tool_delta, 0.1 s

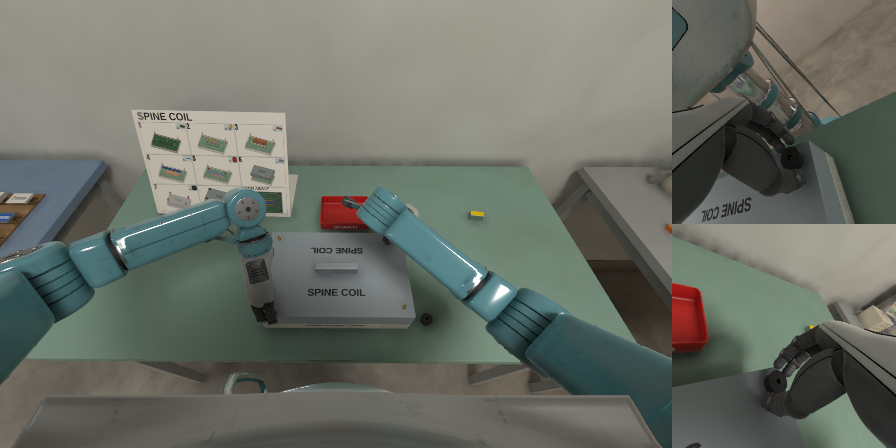R 150 561 381, 0 100 0, 77 0 64, 34, tips 16 22 125, 24 71 126, 7 71 126. L -147 562 207, 0 100 0, -31 0 95, 34, tips 15 -22 124, 24 -71 126, 6 -71 126. Base. Head 0 53. Camera 667, 0 80 60, 100 0 0

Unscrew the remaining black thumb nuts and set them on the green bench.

R500500501500499500497t500502500i500498500m500498500 L500500501500500500498t500499500i500502500m500502500
